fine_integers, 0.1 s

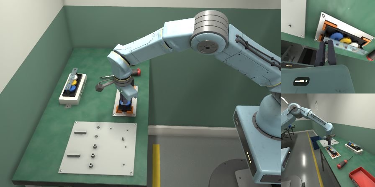R 655 -64 63, 0 0 -100, 57 -82 0, 8. Base. Camera 555 698 741, 3 -76 -65, -100 -4 0
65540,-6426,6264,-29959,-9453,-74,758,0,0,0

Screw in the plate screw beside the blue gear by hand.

65339,-6431,6064,-31375,-1788,-72,0,-1,1,0
